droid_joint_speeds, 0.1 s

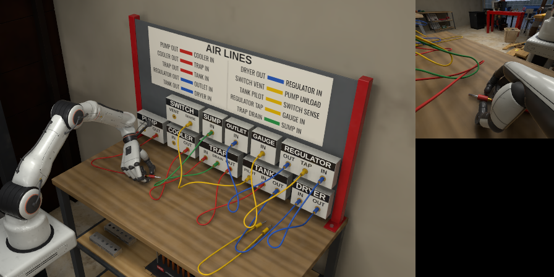R joints -13 51 76 -69 109 155, 645 -56 -2, 23 -50 -84, -90 -43 0, 13, tips 24 42 154, 25 89 156, 9 62 104, -14 57 93, -30 55 84. Torso joints 439. Base. Camera -508 -1279 1251, 67 52 -53, 62 -79 0

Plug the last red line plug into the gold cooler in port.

[0.00, 0.01, -0.01, 0.00, -0.01, 0.00, 0.92, 0.000, 0.000, 0.000, 0.000, 0.000, 0.000, 0.001, 0.000, 0.017, 0.000, 0.000, 0.000, 0.000, 0.000, 0.000, -0.001, 0.000, 0.000, 0.00]
